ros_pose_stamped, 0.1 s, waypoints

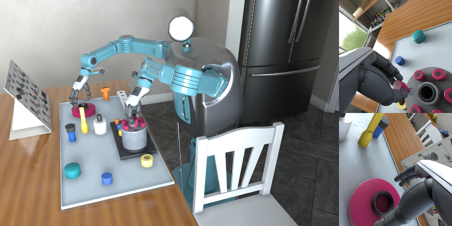R 619 -275 80, 0 0 -100, 81 59 0, 90, tips 15 -6 124, 21 100 125, 4 99 126. L 457 191 184, -1 0 -100, -81 -59 0, 17, tips 15 -29 124, 21 -61 125, 4 -62 125. Base. Camera 728 1234 804, -33 -81 -49, -92 38 0
right_pose: {position: {x: 0.6186, y: -0.2755, z: 0.0804}, orientation: {x: -0.452, y: -0.892, z: 0.000, w: 0.001}}
right_gripper: {position: 0.0896}
right_thumb: {thumb_x: 0.0149, thumb_y: -0.0055, thumb_z: 0.1244}
right_index: {index_x: 0.0212, index_y: 0.0996, index_z: 0.1253}
right_middle: {middle_x: 0.0038, middle_y: 0.0986, middle_z: 0.1257}
left_pose: {position: {x: 0.4566, y: 0.1909, z: 0.1840}, orientation: {x: 0.891, y: -0.453, z: -0.003, w: 0.001}}
left_gripper: {position: 0.0172}
left_thumb: {thumb_x: 0.0152, thumb_y: -0.0290, thumb_z: 0.1242}
left_index: {index_x: 0.0213, index_y: -0.0605, index_z: 0.1252}
left_middle: {middle_x: 0.0039, middle_y: -0.0618, middle_z: 0.1249}
base: {forward: 0.0000, left: 0.0000, turn_left: 0.000}

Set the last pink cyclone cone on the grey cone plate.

right_pose: {position: {x: 0.6189, y: -0.2757, z: 0.0807}, orientation: {x: -0.452, y: -0.892, z: 0.000, w: 0.001}}
right_gripper: {position: 0.0895}
right_thumb: {thumb_x: 0.0150, thumb_y: -0.0054, thumb_z: 0.1244}
right_index: {index_x: 0.0211, index_y: 0.0991, index_z: 0.1253}
right_middle: {middle_x: 0.0039, middle_y: 0.0985, middle_z: 0.1257}
left_pose: {position: {x: 0.4559, y: 0.1906, z: 0.1800}, orientation: {x: 0.891, y: -0.453, z: -0.004, w: -0.009}}
left_gripper: {position: 0.0011}
left_thumb: {thumb_x: 0.0162, thumb_y: -0.0370, thumb_z: 0.1222}
left_index: {index_x: 0.0213, index_y: -0.0565, index_z: 0.1242}
left_middle: {middle_x: 0.0040, middle_y: -0.0606, middle_z: 0.1241}
base: {forward: 0.0006, left: 0.0001, turn_left: 0.000}
